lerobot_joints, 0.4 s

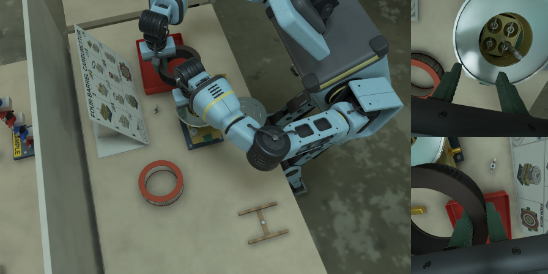R joints 136 26 -94 77 -77 96 -37, 586 -151 218, 1 0 -100, 100 -3 1, 20. L joints 132 17 -90 85 102 -95 -20, 523 42 196, -1 0 -100, -100 0 1, 52. Torso joints 372. Base. Camera 664 686 1236, -13 -46 -88, -96 28 -1
{"right_j1.pos": 135.7, "right_j2.pos": 25.9, "right_j3.pos": -94.3, "right_j4.pos": 77.1, "right_j5.pos": -76.9, "right_j6.pos": 95.8, "right_j7.pos": -37.0, "right_grip.pos": 18, "left_j1.pos": 132.0, "left_j2.pos": 16.5, "left_j3.pos": -89.9, "left_j4.pos": 85.5, "left_j5.pos": 102.4, "left_j6.pos": -94.7, "left_j7.pos": -20.4, "left_grip.pos": 47, "t1.pos": 371.9, "forward.pos": 0.0, "left.pos": 0.0, "turn_left.pos": 0.0}

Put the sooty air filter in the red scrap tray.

{"right_j1.pos": 129.8, "right_j2.pos": 34.3, "right_j3.pos": -96.3, "right_j4.pos": 77.7, "right_j5.pos": -81.4, "right_j6.pos": 91.2, "right_j7.pos": -43.9, "right_grip.pos": 0, "left_j1.pos": 130.3, "left_j2.pos": 7.4, "left_j3.pos": -90.0, "left_j4.pos": 72.4, "left_j5.pos": 100.2, "left_j6.pos": -94.5, "left_j7.pos": -24.6, "left_grip.pos": 47, "t1.pos": 371.9, "forward.pos": 0.1, "left.pos": -0.1, "turn_left.pos": 0.0}
